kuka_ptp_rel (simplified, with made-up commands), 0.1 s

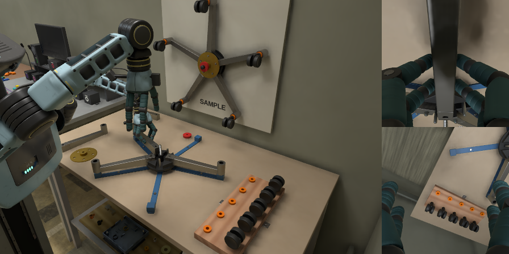R joints 130 -13 -99 28 -54 115 137, 475 35 398, 0 0 -100, 0 100 0, 112, tips 19 -66 131, 19 66 131, -19 66 131, -19 -66 131. L joints 57 117 -72 121 -72 62 43, 323 451 69, 16 -19 -97, 75 66 -1, 18, tips 19 16 130, 19 -18 131, -19 -18 131, -19 18 130. Torso joints 621. Base. Camera 711 -611 715, -14 87 -46, 99 15 -1

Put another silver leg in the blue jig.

L: PTP_REL {A1 -0.29, A2 -0.29, A3 -0.40, A4 -0.08, A5 -0.36, A6 -0.62, A7 0.08}
L: GRIP(4.0)
